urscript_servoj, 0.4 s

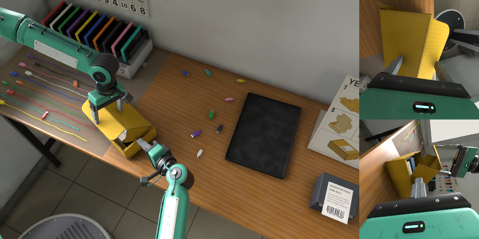R joints 41 38 -51 91 -56 53 14, 598 -66 110, 1 97 -24, 0 24 97, 0. L joints 106 21 -118 89 118 -75 -32, 578 79 154, -23 0 -97, -97 -1 23, 89. Torso joints 650. Base. Camera 398 -524 1044, 33 39 -86, 72 -69 -4
servoj([0.7109, 0.6665, -0.8884, 1.5857, -0.9804, 0.9332, 0.2440]) # right
rq_move(255) # right
servoj([1.8583, 0.3623, -2.0636, 1.5595, 2.0665, -1.3138, -0.5507]) # left
rq_move(50) # left
set_torso([0.650])
set_base([0.000, 0.000, 0.0000])

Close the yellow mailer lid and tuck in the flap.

servoj([0.7224, 0.6685, -0.8985, 1.5849, -0.9913, 0.9405, 0.2551]) # right
servoj([1.8588, 0.3629, -2.0643, 1.5608, 2.0640, -1.3112, -0.5495]) # left
set_base([0.000, 0.000, 0.0002])
